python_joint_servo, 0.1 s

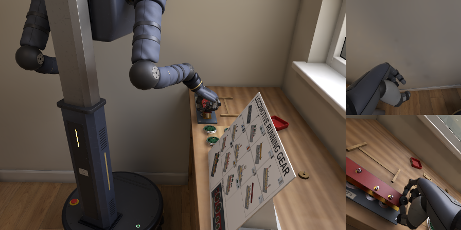R joints -47 13 13 122 -18 -64 77, 202 -422 809, 1 0 -100, 38 -92 0, 14, tips 15 27 107, 21 68 109, 7 45 69, -10 41 63, -21 40 57. L joints -46 -8 11 114 -27 -39 50, 204 317 749, 0 0 -100, -70 -72 0, 10, tips 15 -29 124, 15 -64 126, 6 -44 74, -10 -40 66, -22 -39 59. Torso joints 822. Base. Camera -894 -719 1418, 80 34 -49, 40 -92 1
right.servo_j([-0.820, 0.229, 0.230, 2.132, -0.312, -1.112, 1.336])
right.gripper.move(0.014)
right.move_thumb(0.015, 0.027, 0.107)
right.move_index(0.021, 0.068, 0.109)
right.move_middle(0.007, 0.045, 0.069)
right.move_ring(-0.010, 0.041, 0.063)
right.move_little(-0.021, 0.040, 0.057)
left.servo_j([-0.797, -0.141, 0.194, 1.990, -0.470, -0.682, 0.866])
left.gripper.move(0.010)
left.move_thumb(0.015, -0.029, 0.124)
left.move_index(0.015, -0.064, 0.126)
left.move_middle(0.006, -0.044, 0.074)
left.move_ring(-0.010, -0.040, 0.066)
left.move_little(-0.022, -0.039, 0.059)
torso.move(0.822)
base.move(0.000, 0.000, 0.000)

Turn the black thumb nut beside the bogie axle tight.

right.servo_j([-0.819, 0.229, 0.230, 2.132, -0.312, -1.113, 1.336])
right.gripper.move(0.010)
right.move_thumb(0.004, 0.030, 0.107)
right.move_index(0.031, 0.063, 0.109)
right.move_ring(-0.010, 0.041, 0.062)
left.move_index(0.015, -0.064, 0.125)
left.move_little(-0.021, -0.039, 0.059)
